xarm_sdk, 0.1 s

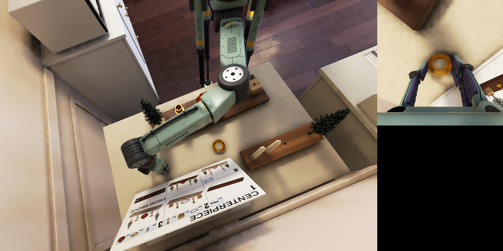R 831 -219 20, 0 1 -100, 34 94 1, 52. Base. Camera 906 7 754, -34 -16 -93, -15 98 -12
arm.set_servo_cartesian([831.0, -219.5, 20.5, 179.6, 0.1, 160.4])
arm.set_gripper_position(372)
base.move(0.0, 0.0, 0.0)

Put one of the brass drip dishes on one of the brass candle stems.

arm.set_servo_cartesian([831.0, -219.5, 20.4, 179.6, 0.2, 160.4])
arm.set_gripper_position(310)
base.move(0.0, -0.2, 0.0)
